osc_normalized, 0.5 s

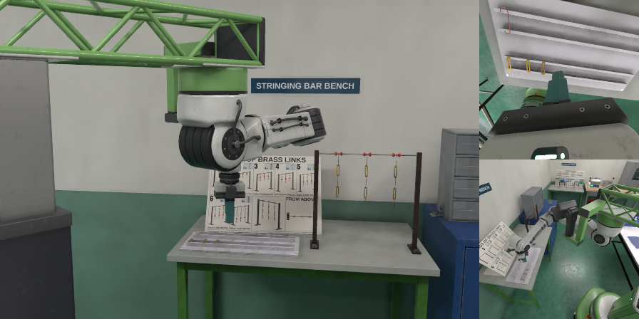R 730 377 916, -1 -1 -100, 83 -56 0, 0. Base. Camera -325 -743 1337, 69 71 -14, 71 -70 0

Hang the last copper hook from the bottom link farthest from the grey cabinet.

[-0.145, 0.638, -0.156, 0.000, 0.000, 0.000, 0.99, 0.000, 0.000, 0.000]
